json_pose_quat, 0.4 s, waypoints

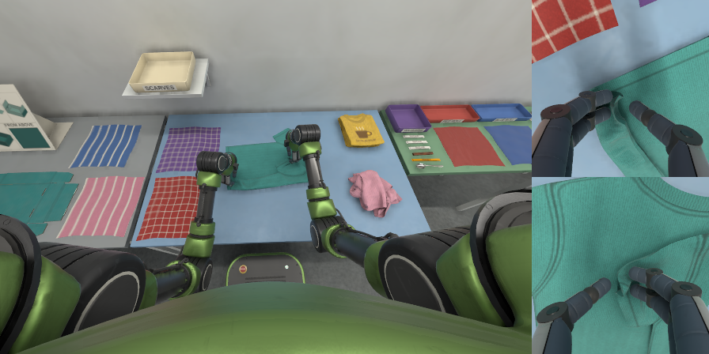R 605 -148 792, -2 -1 -100, -94 -34 2, 21, tips 0 -20 145, 12 18 146, -12 18 146. L 500 131 791, -2 1 -100, 90 -43 -2, 20, tips 0 19 146, 12 -18 147, -12 -18 147. Base. Camera 98 -3 1534, 48 -2 -88, -4 -100 0
{"right": {"position": [0.605, -0.148, 0.792], "rotation": [0.009, 0.818, -0.575, -0.006], "gripper": 0.021, "thumb": [0.000, -0.020, 0.145], "index": [0.012, 0.018, 0.146], "middle": [-0.012, 0.018, 0.146]}, "left": {"position": [0.500, 0.131, 0.791], "rotation": [0.008, -0.845, -0.535, 0.007], "gripper": 0.020, "thumb": [0.000, 0.019, 0.146], "index": [0.012, -0.018, 0.147], "middle": [-0.012, -0.018, 0.147]}, "base": [0.000, 0.000, 0.000]}

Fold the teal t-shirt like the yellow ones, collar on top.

{"right": {"position": [0.617, -0.146, 0.826], "gripper": 0.027, "thumb": [0.000, -0.023, 0.145], "index": [0.012, 0.021, 0.146], "middle": [-0.012, 0.022, 0.146]}, "left": {"position": [0.513, 0.131, 0.826], "rotation": [0.008, -0.846, -0.533, 0.007], "gripper": 0.028, "thumb": [0.000, 0.023, 0.146], "index": [0.012, -0.021, 0.147], "middle": [-0.012, -0.022, 0.147]}}
